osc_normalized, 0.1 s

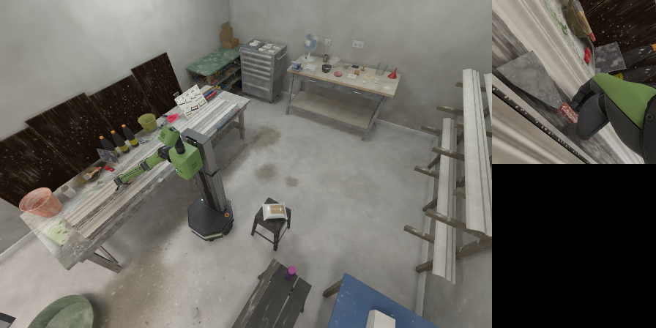R 335 -670 752, -39 0 -92, -2 -100 1, 32, tips 16 23 124, 21 68 124, 4 72 125, -12 66 121. Base. Camera 650 999 2388, -53 -37 -76, -54 84 -4

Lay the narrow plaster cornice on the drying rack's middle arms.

[0.000, 0.000, 0.000, 0.000, 0.000, 0.000, 0.13, 0.000, 0.000, 0.000, -0.001, 0.006, 0.004, 0.000, 0.000, 0.000, 0.000, 0.009, -0.003, 0.000, 0.000, 0.000]
